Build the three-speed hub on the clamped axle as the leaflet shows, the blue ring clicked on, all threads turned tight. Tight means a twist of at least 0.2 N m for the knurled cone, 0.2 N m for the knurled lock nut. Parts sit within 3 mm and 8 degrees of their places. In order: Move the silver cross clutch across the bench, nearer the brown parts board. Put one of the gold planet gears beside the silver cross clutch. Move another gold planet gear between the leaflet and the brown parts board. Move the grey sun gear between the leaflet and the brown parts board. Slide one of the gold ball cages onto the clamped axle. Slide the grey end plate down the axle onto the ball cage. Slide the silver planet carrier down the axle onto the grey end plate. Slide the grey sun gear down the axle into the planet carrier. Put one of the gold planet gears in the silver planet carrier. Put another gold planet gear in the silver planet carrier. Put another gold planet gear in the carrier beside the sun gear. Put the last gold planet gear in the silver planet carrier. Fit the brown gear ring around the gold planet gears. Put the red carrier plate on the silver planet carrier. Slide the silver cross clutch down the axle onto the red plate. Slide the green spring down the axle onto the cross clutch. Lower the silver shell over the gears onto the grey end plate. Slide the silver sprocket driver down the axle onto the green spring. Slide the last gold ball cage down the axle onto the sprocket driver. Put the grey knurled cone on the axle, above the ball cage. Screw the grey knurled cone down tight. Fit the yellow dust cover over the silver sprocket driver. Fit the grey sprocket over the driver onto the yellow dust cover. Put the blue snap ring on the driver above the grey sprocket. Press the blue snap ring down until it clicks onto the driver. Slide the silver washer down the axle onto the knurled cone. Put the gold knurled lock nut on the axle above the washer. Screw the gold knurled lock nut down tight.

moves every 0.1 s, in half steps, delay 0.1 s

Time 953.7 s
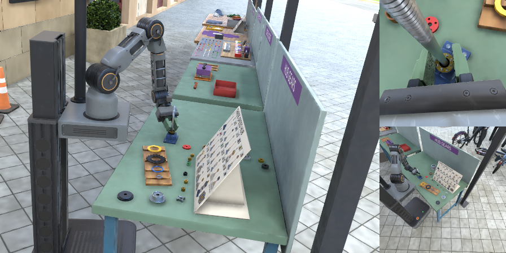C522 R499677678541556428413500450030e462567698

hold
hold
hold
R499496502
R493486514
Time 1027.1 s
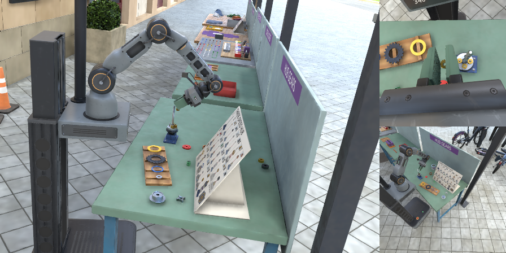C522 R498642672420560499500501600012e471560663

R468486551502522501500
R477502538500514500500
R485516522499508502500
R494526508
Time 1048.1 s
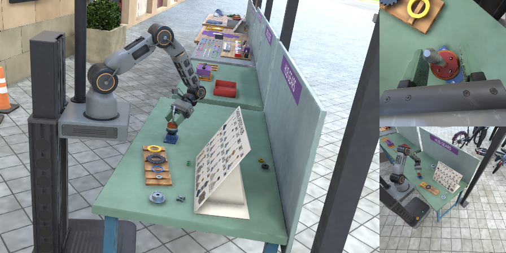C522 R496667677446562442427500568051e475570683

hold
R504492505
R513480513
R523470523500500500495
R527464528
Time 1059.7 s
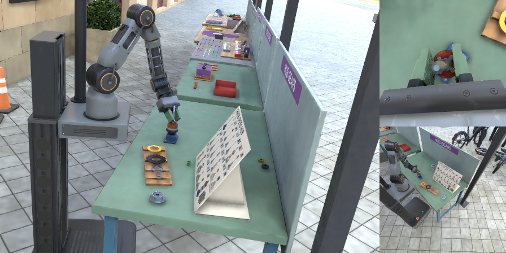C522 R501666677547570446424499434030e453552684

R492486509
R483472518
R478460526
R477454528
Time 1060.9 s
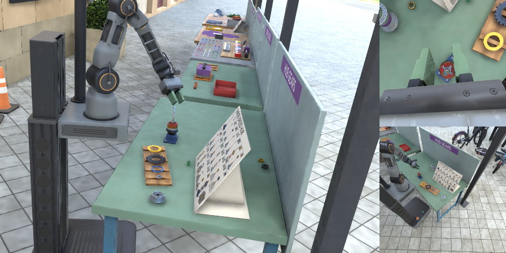C522 R506643668549568445426499433030e437542668

R553538408495498497500
R547544406496498495500
R537552407498498496500
R528558405498498496500
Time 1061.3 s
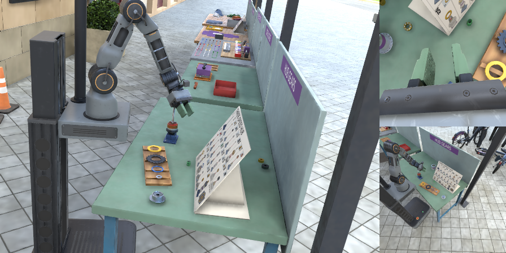C522 R516651649551565444426500432030e449546665

R520562407497498498500
R516566409497498498500
R510568410
R508572414499498497500
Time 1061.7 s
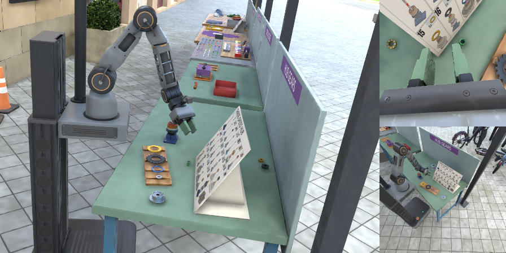C522 R520664630553563443427499432030e463553658

R506570424499498497500
R504564440498498499500
R503552461
R502538479
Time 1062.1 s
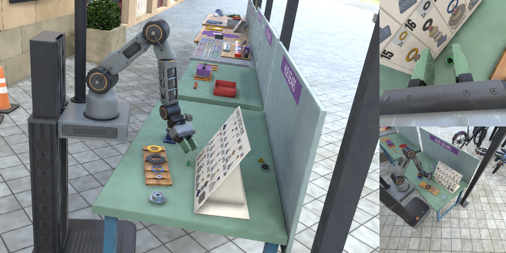C522 R521677617554562443428499431030e474563648

R500522493
hold
hold
hold
R499516497501500498500
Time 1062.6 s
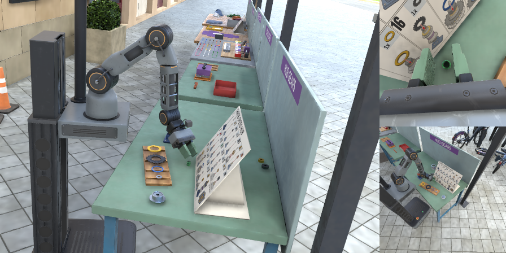C522 R521679616554562443428499431030e476565647

R499532497499500497500
R499536497
R500528500
R500516500
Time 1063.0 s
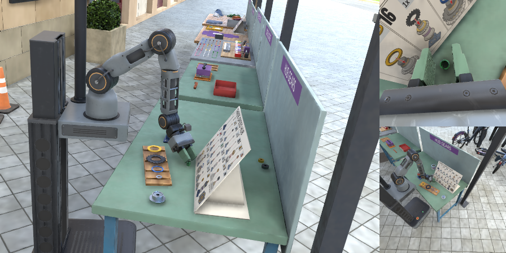C522 R521685616555561443428500431030e481571646

hold
hold
R500500500500500500496
hold
hold
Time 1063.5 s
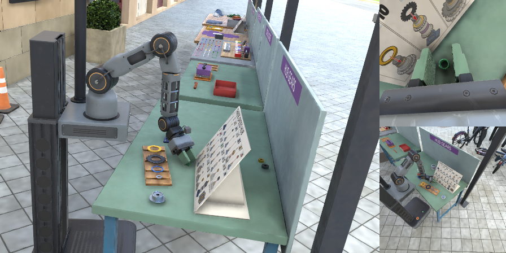C522 R521687615555561443428500431029e482572646

R500500500500502500496
hold
R500500500500500500496
hold
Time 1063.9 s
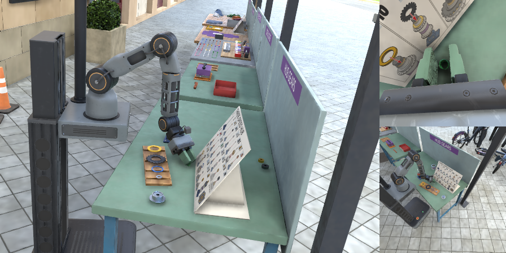C522 R521687615554561442427500431018e482572646

R500500500500500500496
R500500500
R500500500500500500496
hold
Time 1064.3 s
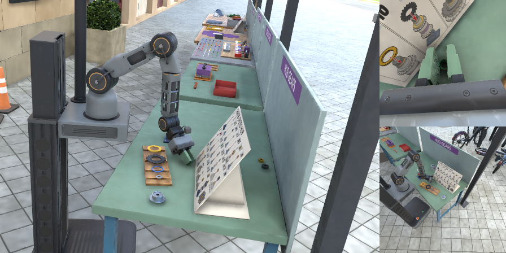C522 R521687615554561442427500431015e482572646

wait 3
R498482503
R497464508
R492444519500502500500
R489430531500504500500
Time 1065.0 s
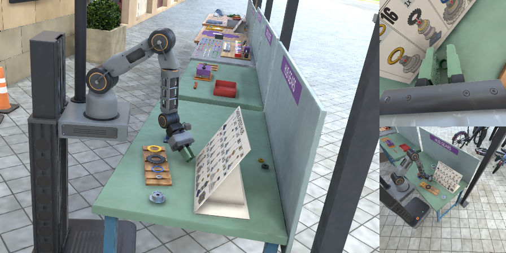C522 R521680617554561442427500432015e477566648

R484420545500506500500
R479416556500508500500
R476418564500510500500
R474422567500510500500
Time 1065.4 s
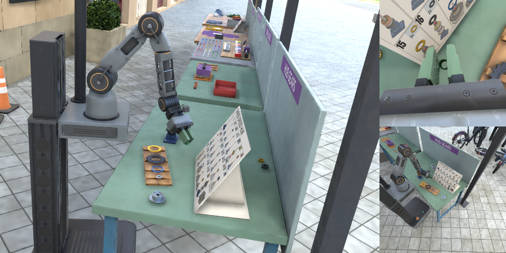C522 R516663628551561440424500436015e462552658

R472426570500510500500
R472430573500512500500
R471436579502512501500
R470442584501512503500
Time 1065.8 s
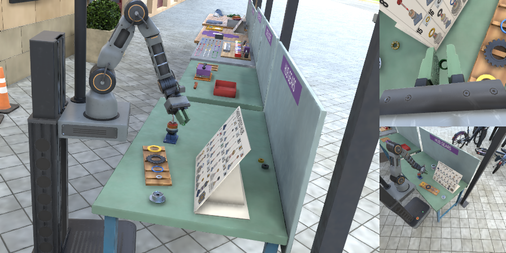C522 R510648644547561436419501442015e445544664

R468450590499510502500
R466460593500510500500
R465476597500510500500
R465486597500510500500
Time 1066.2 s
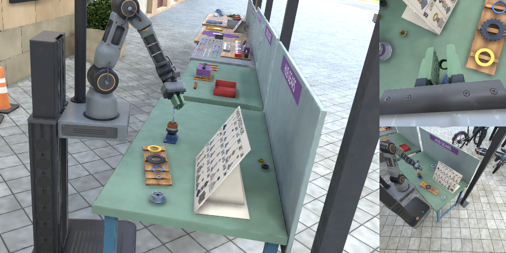C522 R503639663542561433415501447015e437542669

R468496590500510500500
R473502576500508500500
R483508554
R492512533499502502500
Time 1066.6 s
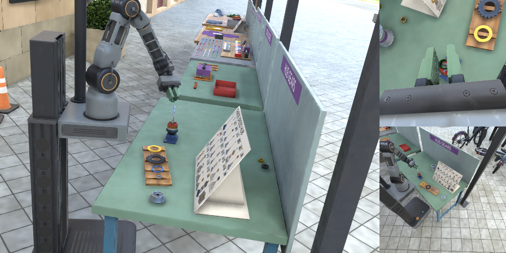C522 R497639679539561431412501452015e438544675

R498510513
hold
hold
R500500500
R503500499
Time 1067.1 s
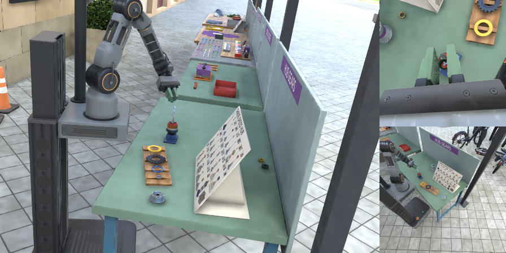C522 R496641681538561431412500452015e439545677

R511504488
R518506476
R517512478503500499500
R511518488
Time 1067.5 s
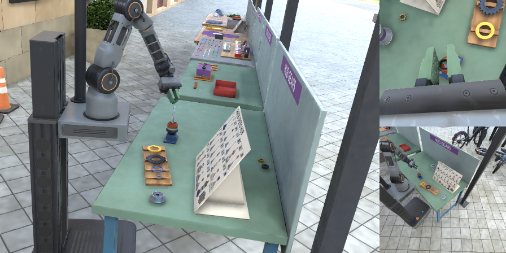C522 R499642677538562431412500452015e441545677

R503522495500500500500
R501526498
R500538500
R502554501
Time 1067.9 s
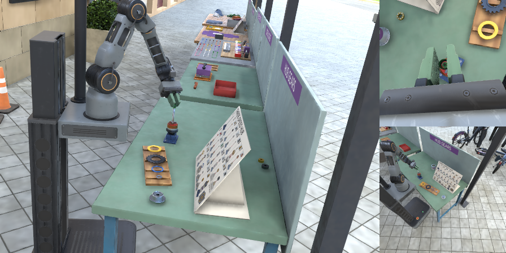C522 R500647677538562431412500452015e443546678

R502564501
R500566500
R500552500
R500534500
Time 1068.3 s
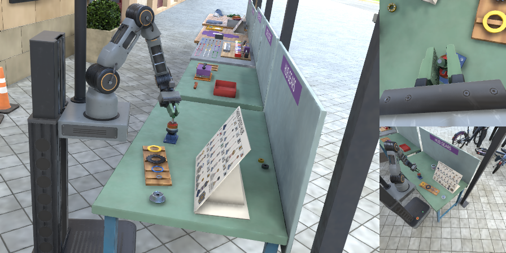C522 R500661677538562431412500452015e453554687

R500516500
hold
hold
R500500500500500500511
hold
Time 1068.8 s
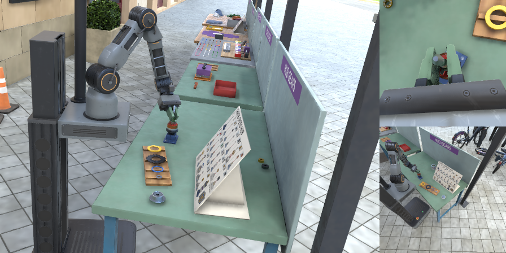C522 R500663677538562431412500452015e454555688

hold
hold
R499498502
R494488513
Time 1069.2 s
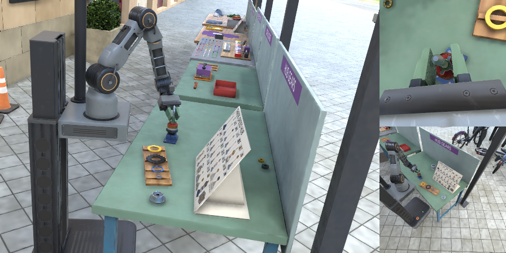C522 R500663677538562431412500452026e454555688

R487474523500500500540
R482464534500500500540
R483462536500500500540
R494466537500502500540
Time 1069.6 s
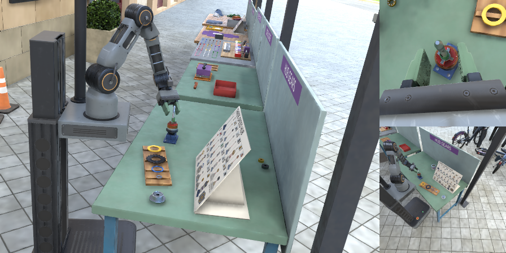C522 R497656683538562431412500452053e448552687

R510472536500502500540
R533478537500504500532
R555484540
R579496537500504500500
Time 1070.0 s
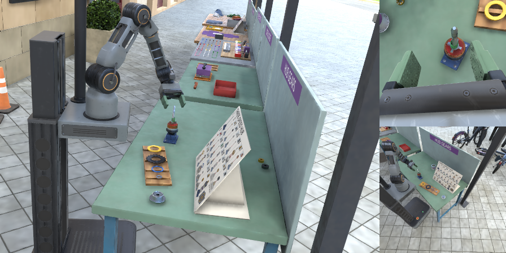C522 R502651691536562430411500454089e449553689

R595508531500506500500
R605518523500506500500
R608522515500506500500
R609524504500506500500
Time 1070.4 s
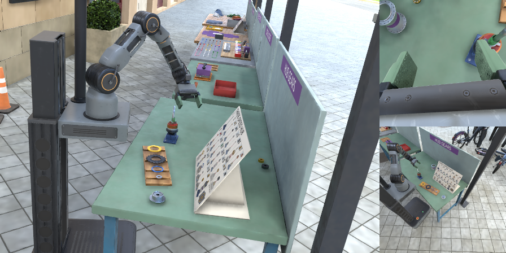C522 R523654697533562428409500458094e462563693

R609524489500506500500
R607522474501506498500
R605520462501506498500
R600516452501506498500
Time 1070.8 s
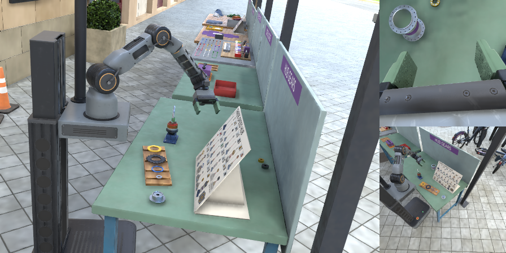C522 R545659693529562427407500463094e475575693

R596516444500504500500
R593514437498504499500
R591516436498504499500
R581520441501504498500
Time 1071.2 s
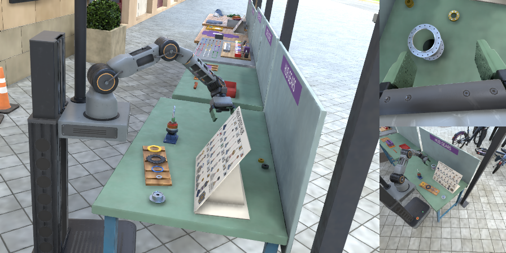C522 R565662681526562426406500467094e485589687

R567526451501504498500
R544528467
R527526482
R513516492
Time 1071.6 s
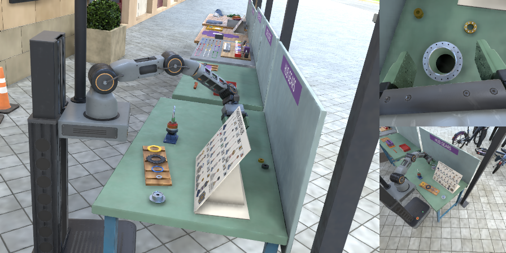C522 R575667674525562425405500469094e491601684

hold
hold
hold
R502514497
R506530494
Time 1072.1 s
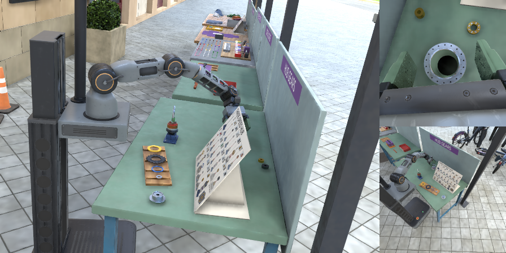C522 R576668673525562425405500468094e491603683

R505536496499500502500
R503530499
R500516500
hold
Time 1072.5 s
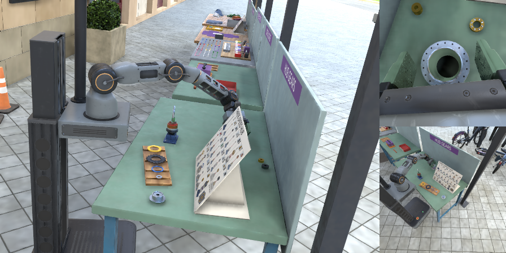C522 R577674673525562425405500468094e492609683

hold
R500500500500500500460
R500500500500500500460
R500502500500500500460
R500500500500500500460
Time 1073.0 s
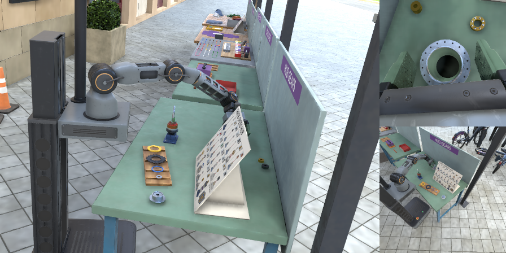C522 R577675673525562425405500468086e492609683

R500500500500500500460
R500500500500500500490
R500500500500500500490
R500500500500500500490
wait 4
R494482501
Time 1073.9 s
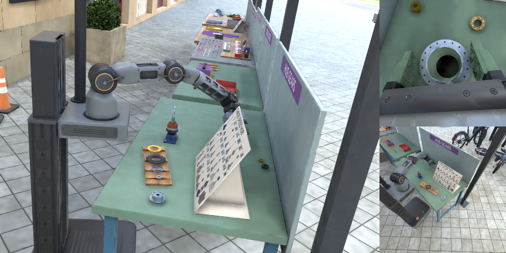C522 R577675673525561425405500468079e492609683

R487462501
R470442501
R450432502
R432426504
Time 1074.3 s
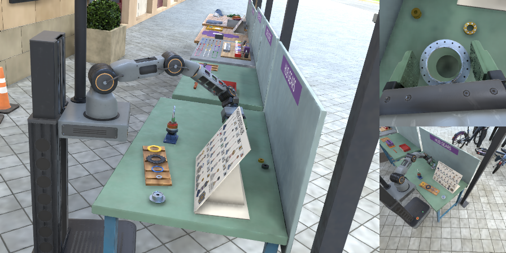C522 R571665673525562425405500468079e489594683

R420424504
R412428505
R409432506
R407434505
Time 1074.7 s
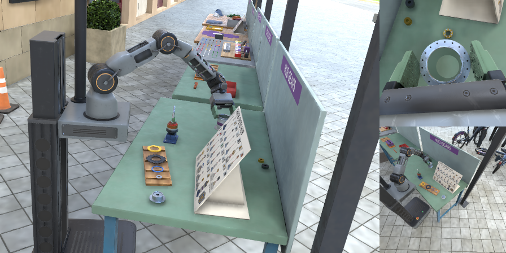C522 R553650674525562425405500468079e477571683

R406436504
R403438504
R403440507
R403442507
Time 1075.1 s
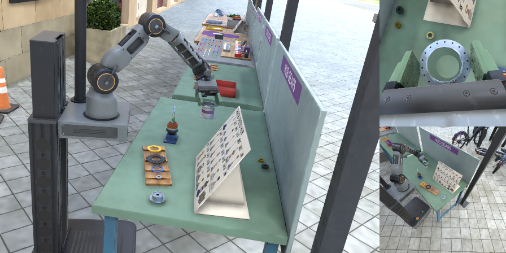C522 R534637675525562425405500468079e461556680

R402444506
R400446505
R397454505
R397480505
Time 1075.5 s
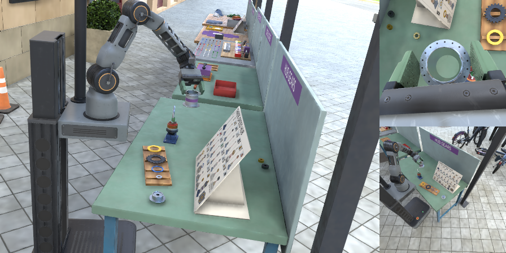C522 R513626676525562425405500468079e444545674

R405512505
R439554505500500500500
R473588504
R494596501
